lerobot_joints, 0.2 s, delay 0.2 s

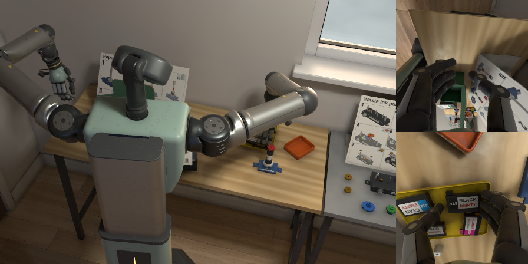R joints 102 63 -124 89 -67 6 -51, 501 -463 30, -2 1 -100, -98 22 2, 71, tips 0 -45 145, 23 43 147, 0 43 147, -23 43 147. L joints 126 61 -133 91 -75 31 -73, 512 407 185, -5 -26 -97, 98 -18 0, 24, tips 0 22 145, 23 -20 146, 0 -20 146, -23 -20 146. Torso joints 676. Base. Camera -951 -254 1430, 72 5 -69, 9 -100 2
{"right_j1.pos": 101.7, "right_j2.pos": 62.6, "right_j3.pos": -124.1, "right_j4.pos": 89.3, "right_j5.pos": -67.3, "right_j6.pos": 6.4, "right_j7.pos": -51.2, "right_grip.pos": 56, "right_thumb_x.pos": 0.0, "right_thumb_y.pos": -45.1, "right_thumb_z.pos": 145.1, "right_index_x.pos": 23.0, "right_index_y.pos": 43.5, "right_index_z.pos": 146.6, "right_middle_x.pos": 0.0, "right_middle_y.pos": 43.5, "right_middle_z.pos": 146.6, "right_ring_x.pos": -23.0, "right_ring_y.pos": 43.5, "right_ring_z.pos": 146.6, "left_j1.pos": 126.0, "left_j2.pos": 60.6, "left_j3.pos": -132.7, "left_j4.pos": 90.8, "left_j5.pos": -74.8, "left_j6.pos": 31.1, "left_j7.pos": -73.3, "left_grip.pos": 19, "left_thumb_x.pos": 0.0, "left_thumb_y.pos": 21.7, "left_thumb_z.pos": 145.0, "left_index_x.pos": 23.0, "left_index_y.pos": -19.9, "left_index_z.pos": 146.4, "left_middle_x.pos": 0.0, "left_middle_y.pos": -19.9, "left_middle_z.pos": 146.4, "left_ring_x.pos": -23.0, "left_ring_y.pos": -19.9, "left_ring_z.pos": 146.4, "t1.pos": 676.3, "forward.pos": 0.0, "left.pos": 0.0, "turn_left.pos": 0.0}

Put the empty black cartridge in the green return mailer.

{"right_j1.pos": 100.7, "right_j2.pos": 62.1, "right_j3.pos": -124.1, "right_j4.pos": 88.6, "right_j5.pos": -66.4, "right_j6.pos": 6.3, "right_j7.pos": -51.2, "right_grip.pos": 57, "right_thumb_x.pos": 0.0, "right_thumb_y.pos": -45.5, "right_thumb_z.pos": 145.1, "right_index_x.pos": 23.0, "right_index_y.pos": 44.4, "right_index_z.pos": 146.6, "right_middle_x.pos": 0.0, "right_middle_y.pos": 44.4, "right_middle_z.pos": 146.6, "right_ring_x.pos": -23.0, "right_ring_y.pos": 44.4, "right_ring_z.pos": 146.6, "left_j1.pos": 126.0, "left_j2.pos": 60.6, "left_j3.pos": -132.7, "left_j4.pos": 90.8, "left_j5.pos": -74.8, "left_j6.pos": 31.1, "left_j7.pos": -73.3, "left_grip.pos": 19, "left_thumb_x.pos": 0.0, "left_thumb_y.pos": 21.8, "left_thumb_z.pos": 144.6, "left_index_x.pos": 23.0, "left_index_y.pos": -20.2, "left_index_z.pos": 146.5, "left_middle_x.pos": 0.0, "left_middle_y.pos": -20.2, "left_middle_z.pos": 146.5, "left_ring_x.pos": -23.0, "left_ring_y.pos": -20.2, "left_ring_z.pos": 146.5, "t1.pos": 676.2, "forward.pos": 0.1, "left.pos": -0.1, "turn_left.pos": 0.0}
